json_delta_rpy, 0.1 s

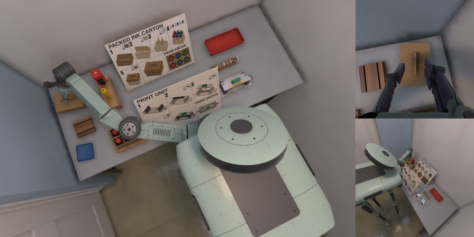R 729 568 132, 9 41 -91, 98 -21 0, 45. Base. Camera 127 211 1295, 20 -10 -97, -43 -90 0

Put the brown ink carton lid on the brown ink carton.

{"arm": {"position": {"x": 0.4, "y": -0.4, "z": -2.0}}}
